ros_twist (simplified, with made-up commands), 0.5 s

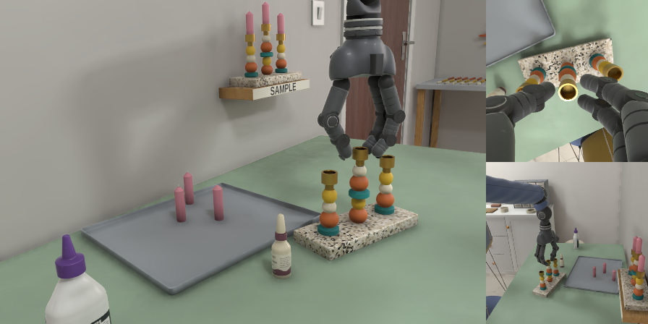R 574 -337 165, -1 0 -100, -75 -66 1, 31, tips 0 -28 177, 15 26 178, -15 26 178. Base. Camera 461 391 343, 40 -87 -27, -91 -41 -4

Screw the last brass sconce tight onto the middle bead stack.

twist: {linear: {x: -0.005, y: 0.001, z: 0.002}, angular: {x: 0.01, y: 0.01, z: 1.81}}
gripper: {position: 0.031}
thumb: {thumb_x: 0.000, thumb_y: 0.000, thumb_z: 0.000}
index: {index_x: 0.000, index_y: 0.000, index_z: 0.000}
middle: {middle_x: 0.000, middle_y: 0.000, middle_z: 0.000}
cmd_vel: {linear: {x: 0.000, y: 0.000}, angular: {z: 0.000}}
